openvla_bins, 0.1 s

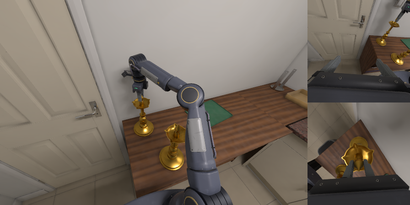R -78 -31 728, 0 75 66, 23 -64 73, 29. L -366 312 296, -5 -9 99, 98 -18 4, 110. Base. Head -19 41. Camera 1597, 0 -75 -66

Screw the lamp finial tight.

128 128 128 128 159 156 1 128 128 128 128 128 128 255 128 128 128 128 128
